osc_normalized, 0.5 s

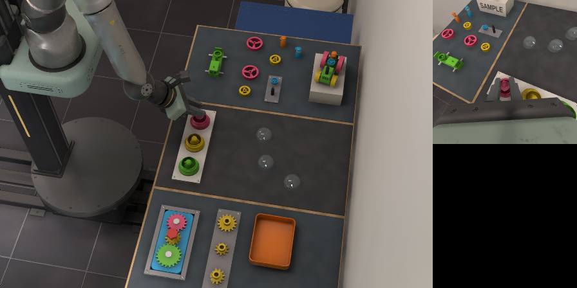R 483 -125 71, 58 31 -75, 47 -88 0, 18. Base. Camera 758 -1122 1514, -12 52 -84, 98 19 -2

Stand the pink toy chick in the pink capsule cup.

[-0.001, 0.001, -0.073, 0.000, 0.000, 0.000, 0.78, 0.000, 0.000, 0.000]
